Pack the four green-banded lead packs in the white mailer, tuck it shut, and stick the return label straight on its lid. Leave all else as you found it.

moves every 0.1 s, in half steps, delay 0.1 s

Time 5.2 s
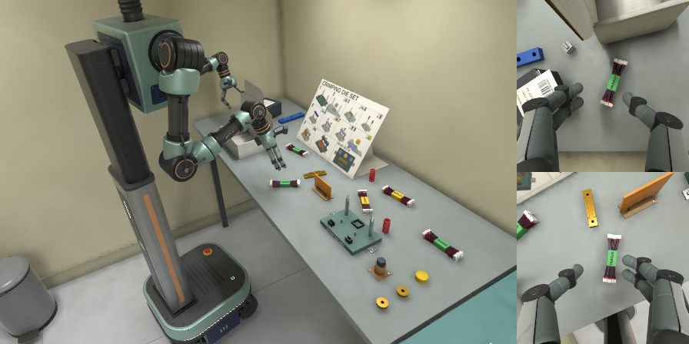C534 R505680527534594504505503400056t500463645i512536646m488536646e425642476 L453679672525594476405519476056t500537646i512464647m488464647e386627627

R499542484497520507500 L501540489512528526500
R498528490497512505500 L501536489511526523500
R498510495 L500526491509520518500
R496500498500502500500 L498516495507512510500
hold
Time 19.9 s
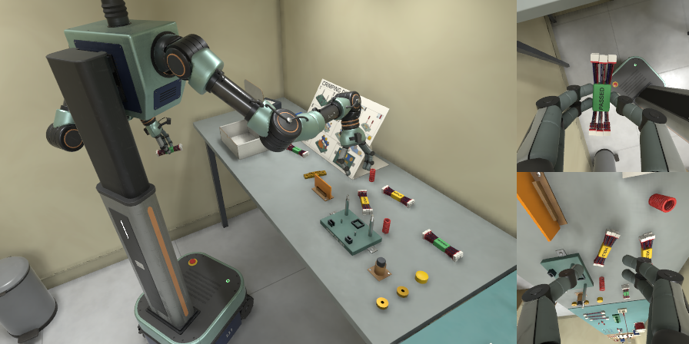C534 R575676497514594468595497532055t500463645i512536646m488536646e508614462 L384687577529595506516501401020t500517645i512480646m488480646e324628507

B476437502
B477439502
B479445501
B481449501
B483455501
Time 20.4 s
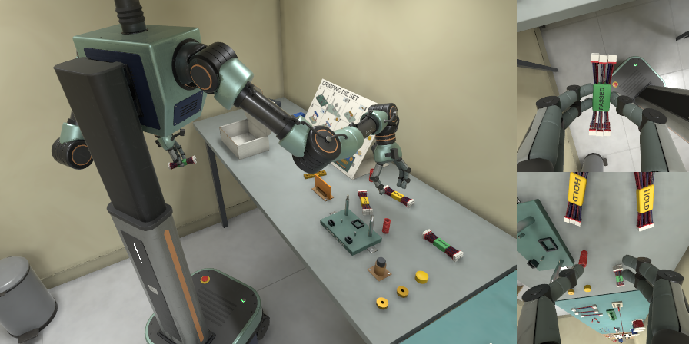C534 R595676469514594468594497533055t500463645i512536646m488536646e529614434 L404687549529595506517501401020t500517645i512480646m488480646e344628478

B486463501
B488469500
B491477500
B494484500
hold
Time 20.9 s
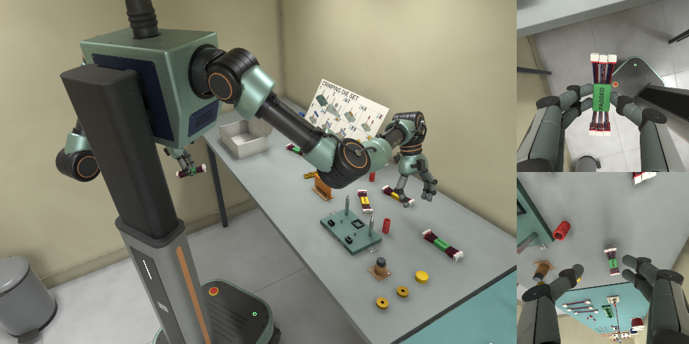C534 R607676453514594468594497533055t500463645i512536646m488536646e541614418 L416687532529595506517501401020t500517645i512480646m488480646e356628462

hold
hold
hold
hold
hold
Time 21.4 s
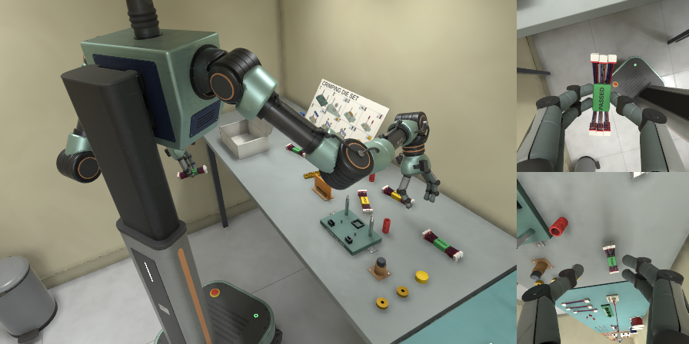C534 R607675453514594468594497533055t500463645i512536646m488536646e542614417 L416687532530595506517501401020t500517645i512480646m488480646e357628461

hold
hold
hold
R510508483499492502500 L508496530500498500500
R529522463499484502500 L523492559500494500500
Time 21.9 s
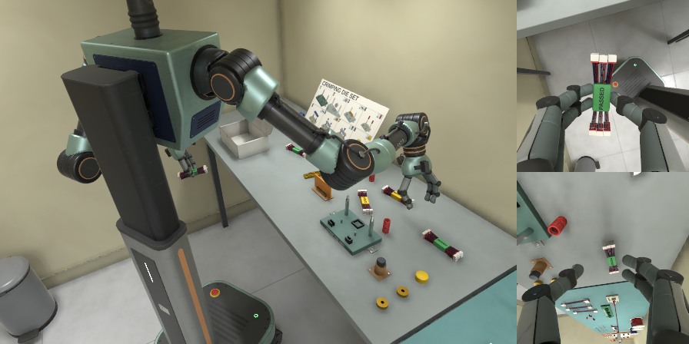C534 R608676452514594468594497533055t500463645i512536646m488536646e542614417 L417687531529595506517501401020t500517645i512480646m488480646e357628460

R543534445496478503500 L534488582500492500500
R544540443496476503500 L537486590498492499500
R533546453497482501500 L540484598498492499500
R517542473 L539484600500492500500
R503526488500498500500 L540484598500492500500
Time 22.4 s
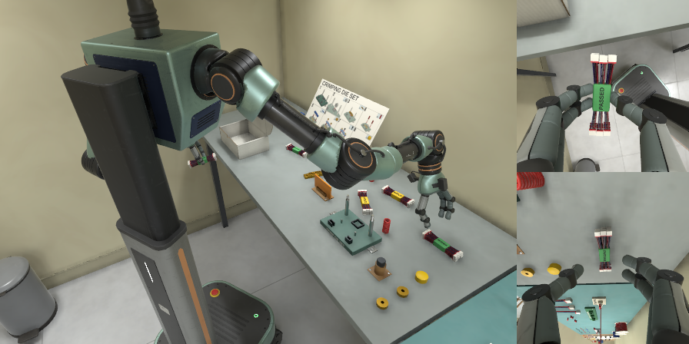C534 R618685440517593469588500548055t500463645i512536646m488536646e542613416 L426684552529595507523500403020t500517645i512480646m488480646e363640483

L540484598500490500500
L541484596500490500500
L541482596500490500500
L542482595500490500500
L542480595500490500500
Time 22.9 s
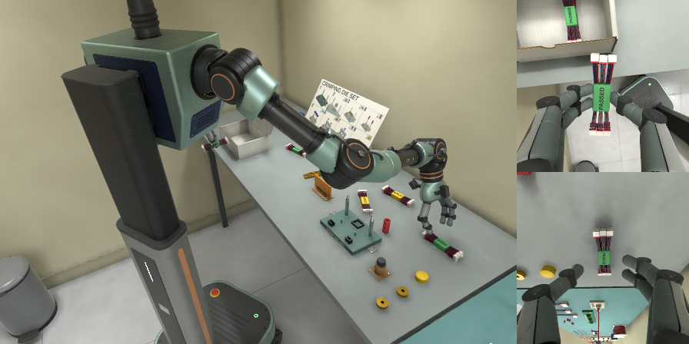C534 R618689439517593469587500549055t500463645i512536646m488536646e542614418 L437680578528596509531500405020t500517645i512480646m488480646e376645510

L542480595501490498500
L544478595501488498500
L543476593500488500500
L544478591502488501500
L548500582502490501500
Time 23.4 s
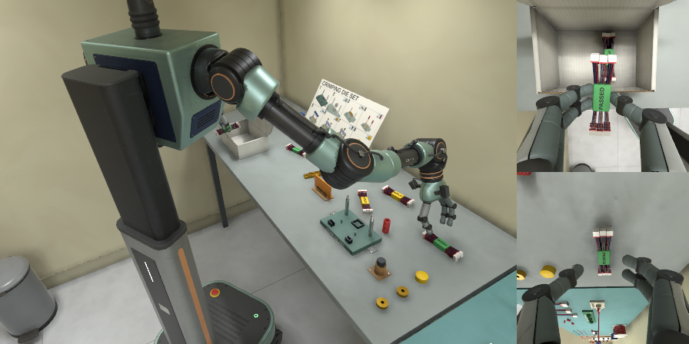C534 R618689439517593469587500549055t500463645i512536646m488536646e542614417 L449675603527596511541499409020t500517645i512480646m488480646e391639532

L547528569503494499500
L537558544503496499500
L522580519
R496496498 L511588505
L504582502
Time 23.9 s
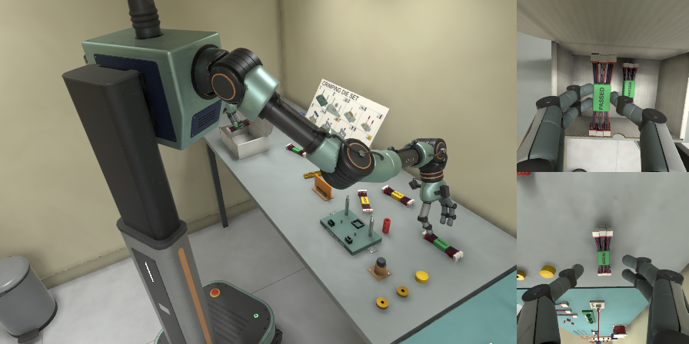C534 R618689439517593469587500549055t500463645i512536646m488536646e542614417 L460685619526596513546500411020t500517645i512480646m488480646e403632543

L498566499
L496548498
L496526498
hold
hold
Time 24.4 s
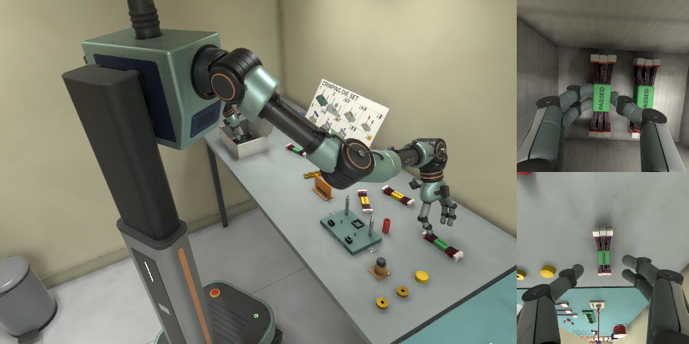C534 R618689439517593469587500549055t500463645i512536646m488536646e542614417 L461701619526596513546500411020t500517645i512480646m488480646e404630544

hold
hold
L498502499t500493498i500507498m500507498
Lt500499500i500501500m500501500
L498498499t500501500i500498500m500498500
L496488498t500502500i500497500m500497500
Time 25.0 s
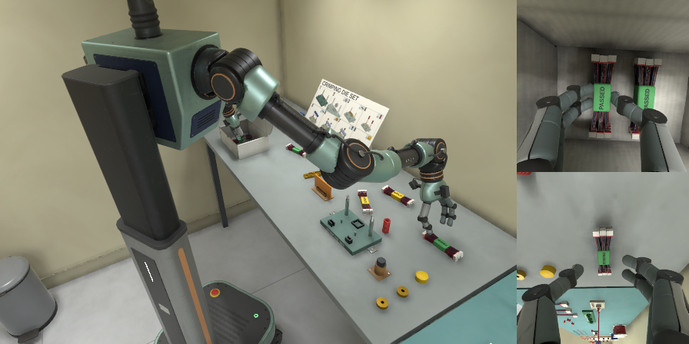C534 R618689439517593469587500549055t500463645i512536646m488536646e542614417 L461701619526596513546500411021t500518646i512480646m488480646e405630544

L494464495t500503500i500496500m500496500
L492438494t500509499i500494500m500493500
L491412496i500496500m500495500
L488398497t500506500i500498500m500498500
L478408490t500502500
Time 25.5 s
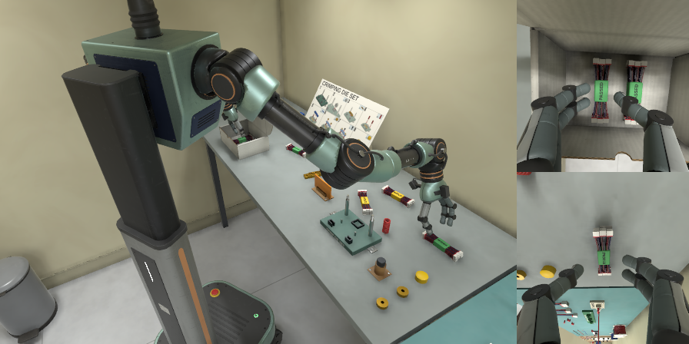C534 R618689439517593469587500549055t500463645i512536646m488536646e542614417 L460690618526596514546500411036t500526645i512474647m488473646e403632542

L471432486
L476462489
L489486495
hold
hold
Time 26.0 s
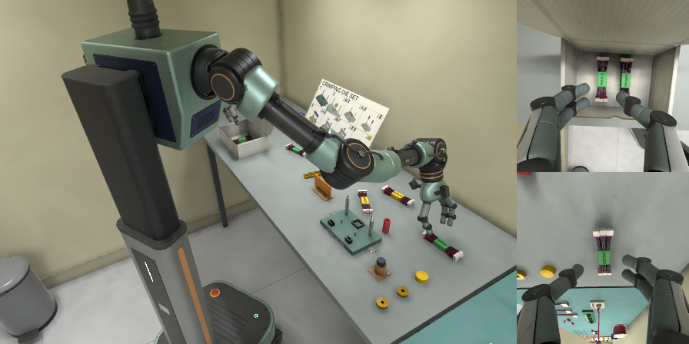C534 R618689439517593469587500549055t500463645i512536646m488536646e542614417 L455675616526596514546500411038t500528645i512473647m488473646e399634541

R505514489t500504500i500496500m500496500
R511530481t500505500i500495500m500495500
R513540477501502498500
R514540480t500505500i500495500m500495500
R508538484t500505500i500495500m500495500
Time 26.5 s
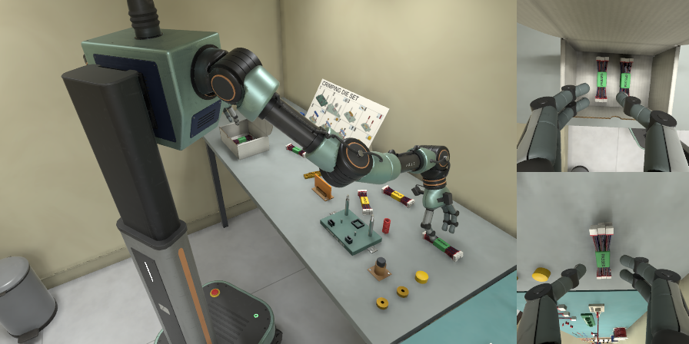C534 R621694436517593469587500548047t500467645i512532646m488532646e542616421 L455675616526596513546500411038t500528645i512473647m488473646e399634541

R503532488t500505500i500495500m500495500
R499518493t500505500i500495500m500495500
Rt500505500i500495500m500495500
Rt500505500i500496500m500495500
Rt500504500i500496500m500495500
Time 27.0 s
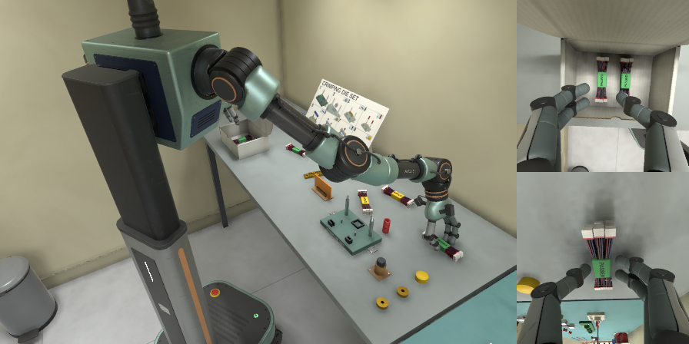C534 R622702433517593469588500548033t500475645i512525646m488525646e542617426 L455675616526596513546500411038t500528645i512473647m488473646e399634541

R498496499t500504500i500496500m500495500
Rt500504500i500496500m500495500
Rt500504500i500496500m500495500
Rt500499500i500496500m500501500
Rt500503499i500498499m500498499
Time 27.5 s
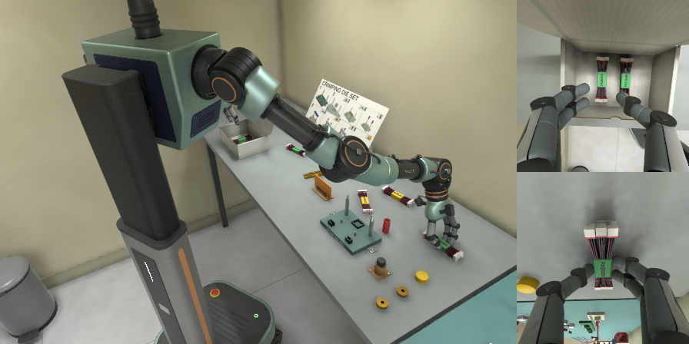C534 R622702433517593469588500548022t500480646i512520647m488519647e542617426 L455675616526596513546500411038t500528645i512473647m488473646e399634541

R498492499t500510496i500494498m500493497
R498472499t500516494i500491497m500488496
R497446501t500516494i500489496m500487496
R496420500
R494406499
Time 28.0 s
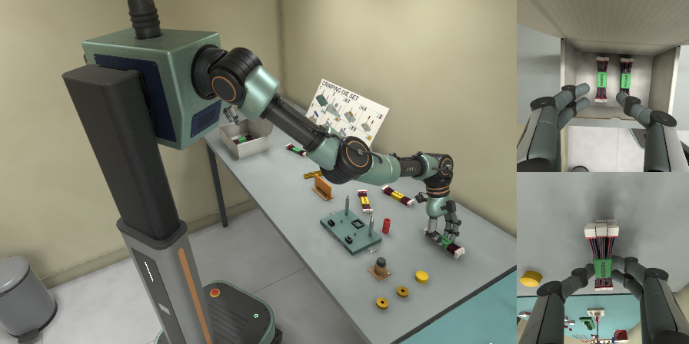C534 R622696434518593469588500548020t500482645i512519646m488518646e542616422 L456675616526596513546500411038t500528645i512473647m488473646e399634541

R496414500
R496432500i500489496
R497462501
hold
hold
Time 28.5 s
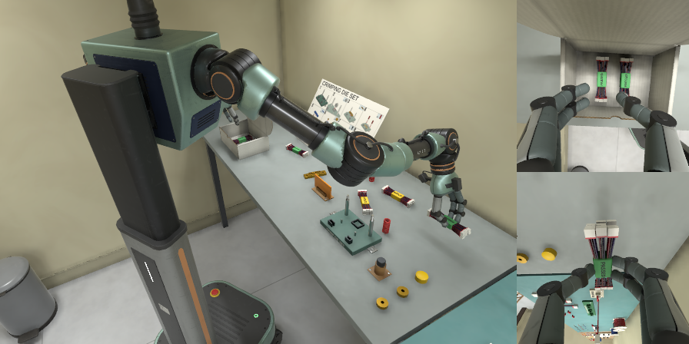C534 R622678434518593469587500549020t500482645i512519646m488518646e545607411 L455675616526596513546500411038t500528645i512473647m488473646e399634542

R496498500
hold
R492496503500498500500 L496498494498500499500
R474494519496490500500 L488502470496498498500
R449490538494480499500 L477506441495494496500
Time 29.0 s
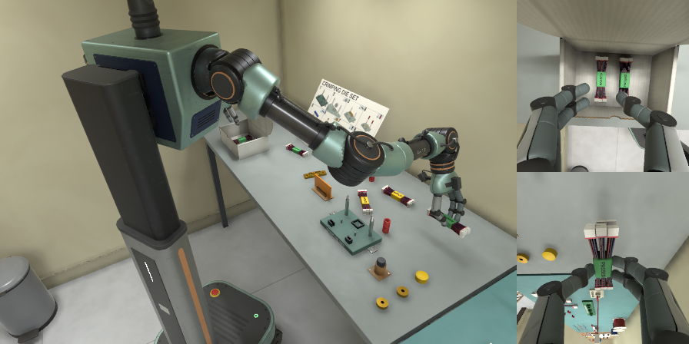C534 R621678435518593469587500549020t500482645i512519646m488518646e545607411 L455675615526596513546499411038t500528645i512473647m488473646e399634541

R427488557491472500500 L469508415493492492500
R417486565491468500500 L464508402491490491500
R414486570491466500500 L462510396493490492500
R416486571491466500500 L462512396493492492500
R417488569496466500500 L463510399493494492500
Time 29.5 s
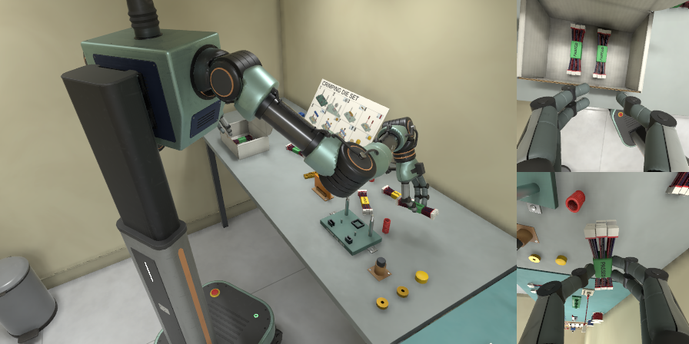C534 R602676451527591467570505571020t500482645i512519646m488518646e540611407 L447677592531594510552491415038t500528645i512473647m488473646e388642524

R417490569497466501500 L463506399493492492500
R413490568498468499500 L464500397493492492500
R411488567501468498500 L465496395494492495500
R409488559501468498500 L465492395494492495500
R405490553502468501500 L469488397492492494500
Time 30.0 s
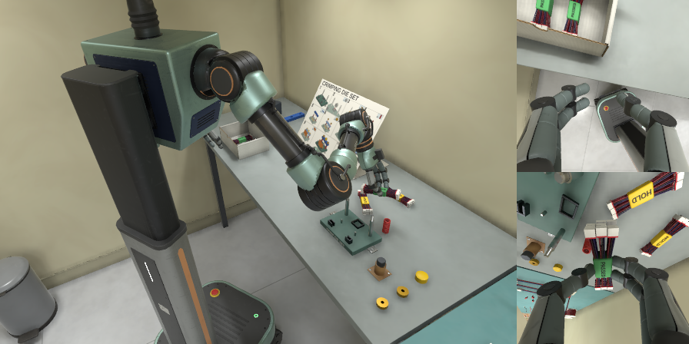C534 R581673469537590476546505589020t500482645i512519646m488518646e528624410 L439678565536593507558484420038t500528645i512473647m488473646e375645500

R400492544503468504500 L473488412494492495500
R398492539504468506500 L478492433495494497500
R398492530504470506500 L486496463496498498500
R394492528504470506500 L495498487
R392494527504470506500
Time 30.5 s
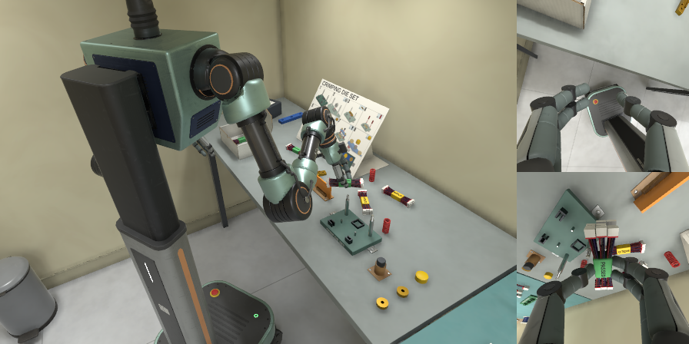C534 R555671479539592489519504598020t500482645i512519646m488518646e507637414 L433676547539592505561478424038t500528645i512473647m488473646e370640479

R394494523503470508500
R412492518502474505500
R430494514502480505500
R459498507501488503500
hold
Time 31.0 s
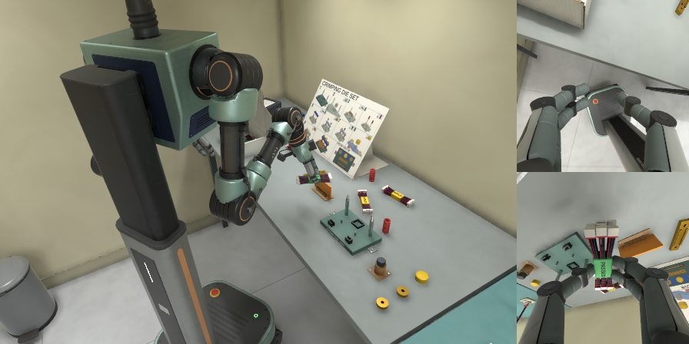C534 R532670485535594500496502600020t500482645i512519646m488518646e472643422 L433676547539592505561478424038t500528645i512473647m488473646e370640479

R500500500
hold
hold
hold
B501502501
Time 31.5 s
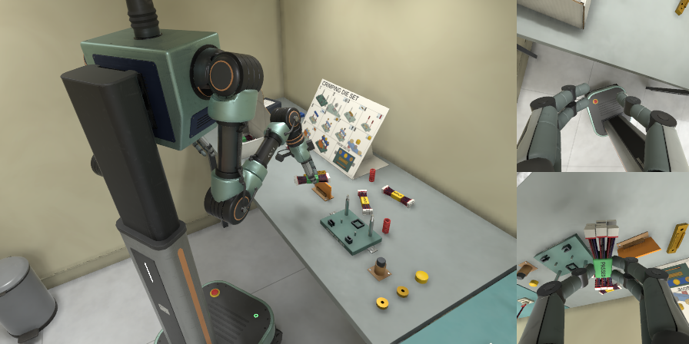C534 R531670485535594500495502600020t500482645i512519646m488518646e468642424 L434676547539592505561478424038t500528645i512473647m488473646e370640479

B504507503
B508515505
B513524508
B517533512
B520540515
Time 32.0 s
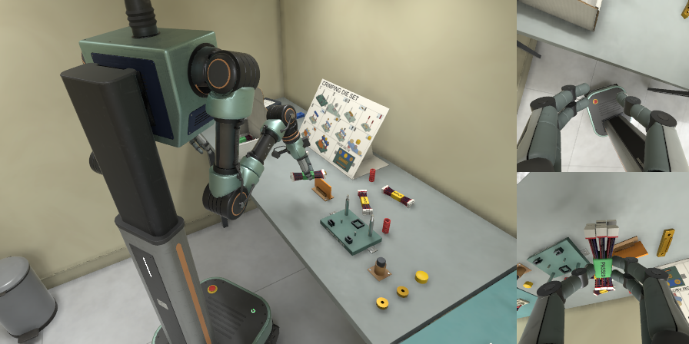C534 R527670493535594501493501600020t500482645i512519646m488518646e466642430 L428675554539592506562479425038t500528645i512473647m488473646e367640483

B523546517
B527552519
B529557521
B530559522
B532563523
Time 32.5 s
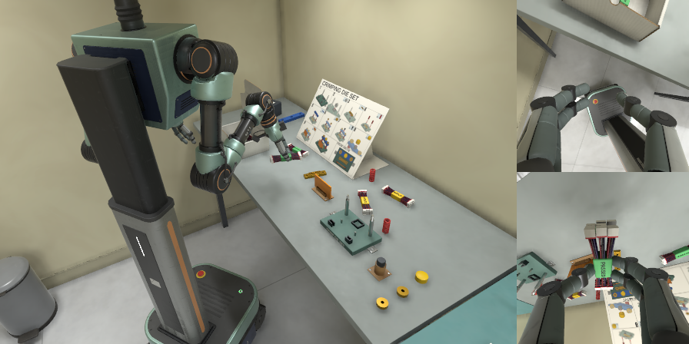C534 R509670526535594503487502599020t500482645i512519646m488518646e453642456 L406676580538592508567478429038t500528645i512473647m488473646e351640503

B532563523
B532564524
B533564524
B532562523
B530559522
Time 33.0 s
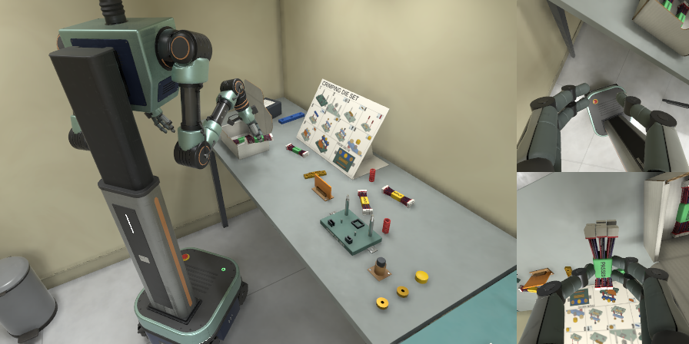C534 R483670566534594506478502598020t500482645i512519646m488518646e434642491 L376676610538592511573478435038t500528645i512473647m488473646e328640529

B527555520
B525549518
B522543516
B519536514
B515529511
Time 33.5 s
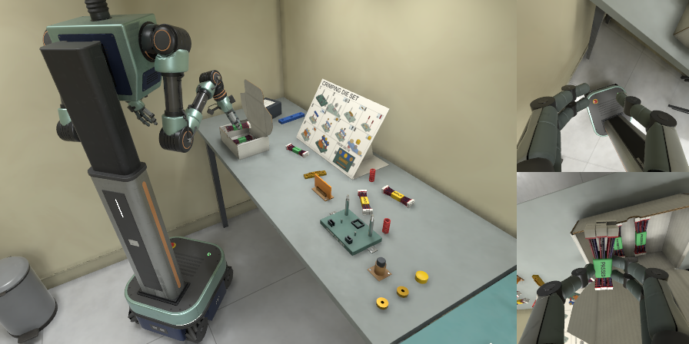C534 R459670595534594508472502596020t500482645i512519646m488518646e415642519 L349676632537592514577478440038t500528645i512473647m488473646e306640549

B511521508
B507512504
hold
hold
hold
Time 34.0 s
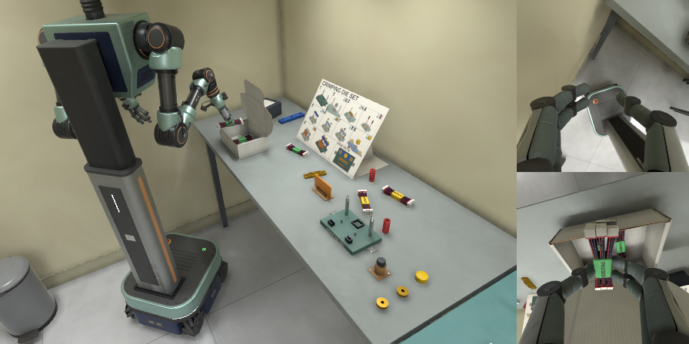C534 R452670604534594509470502595020t500482645i512519646m488518646e408642528 L342676639537592514578478442038t500528645i512473647m488473646e299640556

hold
hold
R497498505500498500500
R503502526500490500500
R509508546503482499500
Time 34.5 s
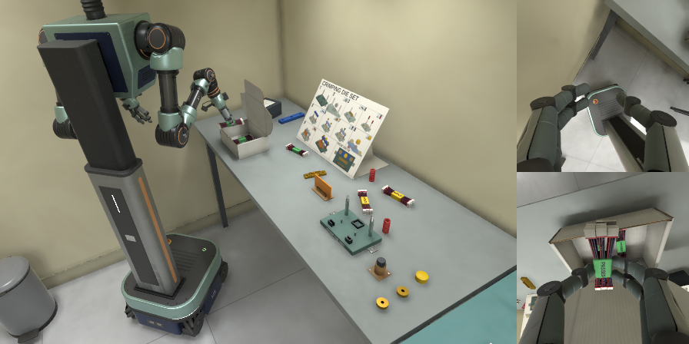C534 R453670604534594509468502595020t500482645i512519646m488518646e408642528 L342676638537592515578478442038t500528645i512473647m488473646e299640556

R519524559503478499500
R526540558502480501500
R528560544502486501500
R525572523
R516572508
